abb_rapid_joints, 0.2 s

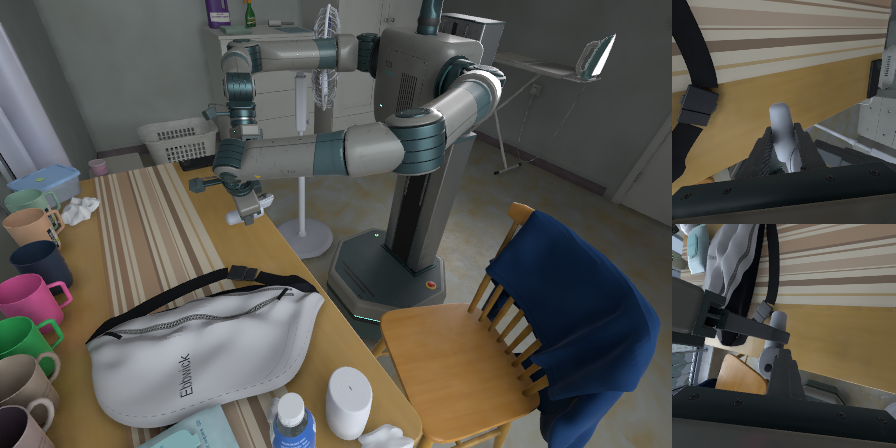R joints 87 23 -89 97 86 -64 76, 649 39 144, 15 41 -90, -2 -91 -42, 0. L joints 92 28 -106 74 127 -65 32, 680 79 103, -17 -49 -86, -1 -87 49, 37. Torso joints 632. Camera 885 787 633, -45 -64 -62, -84 54 6
T_ROB_R: MoveAbsJ [87.4,23.4,-88.9,96.5,85.9,-64.4,76.4], vmax, fine, tool0;
T_ROB_R: g_MoveTo 0.0;
T_ROB_L: MoveAbsJ [92.2,28.0,-105.7,73.7,126.7,-65.4,31.5], vmax, fine, tool0;
T_ROB_L: g_MoveTo 36.8;
Set_torso [631.6];

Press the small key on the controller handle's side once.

T_ROB_R: MoveAbsJ [87.2,22.7,-89.0,96.2,85.5,-64.2,76.8], vmax, fine, tool0;
T_ROB_R: g_MoveTo 0.5;
T_ROB_L: MoveAbsJ [92.2,28.0,-105.6,73.7,126.8,-65.5,31.5], vmax, fine, tool0;
T_ROB_L: g_MoveTo 26.8;
